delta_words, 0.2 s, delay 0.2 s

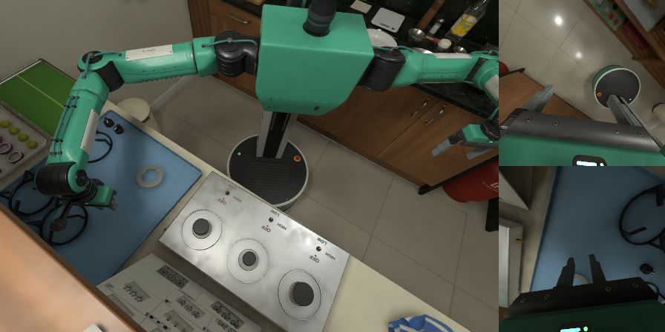R -392 704 210, 0 100 1, -100 0 4, 29. L 712 588 376, 0 100 0, -100 0 6, 110. Base. Camera 833, 6 89 46, 100 -7 0

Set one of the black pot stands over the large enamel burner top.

R left 101 down 11 away 18 ccw 6 L right 0 B500500500
